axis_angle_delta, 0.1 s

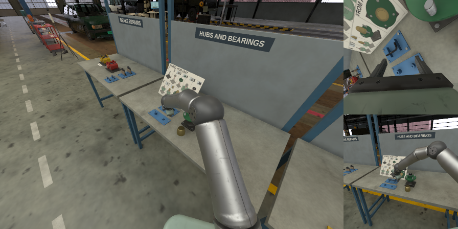R 711 352 103, 61 11 -78, -71 -37 -60, 78. Camera 14 169 698, 73 17 -66, 23 -97 0

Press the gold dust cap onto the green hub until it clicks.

position: -3.8 -2.9 0.3; rotation: -0.62 -0.04 0.78 22.4
